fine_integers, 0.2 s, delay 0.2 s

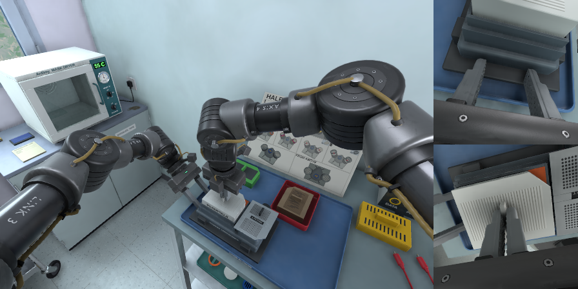R 551 11 971, 13 -7 -99, -51 -86 -1, 5. L 599 88 889, -39 -67 -64, -86 51 0, 49. Base. Camera 134 6 1480, 79 6 -61, 7 -100 0
55131,1098,97135,29911,-8207,2191,480,59939,8814,88877,11529,-20141,5447,4901,0,0,0

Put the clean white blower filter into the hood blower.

55267,1120,94694,29958,-8243,1999,0,59971,8834,88073,11580,-20244,5401,4901,1,0,0
